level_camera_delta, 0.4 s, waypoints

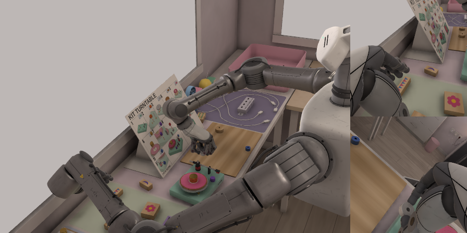R 64 1023 1404, 0 100 0, 95 0 -32, 9, tips 17 34 122, 18 71 123, 7 48 72, -11 45 64. L -266 948 1106, 48 86 16, 18 8 -98, 104, tips 9 10 133, 25 -112 135, 7 -113 135, -11 -113 131. Base. Camera 1114, -2 51 86, 100 5 0

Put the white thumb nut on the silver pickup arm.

R480500474500472500491t500503500i500497499m500500500r500500500 L500500500500500500500 B500500500
